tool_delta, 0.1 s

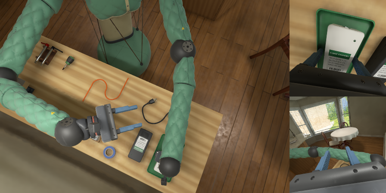R -27 627 109, 95 16 26, 26 -1 -97, 50. L 114 1018 -33, 6 99 12, -89 0 45, 92. Camera 1041, 0 96 27, 100 0 0

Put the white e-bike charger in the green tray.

R499501500 L500500500500500500500
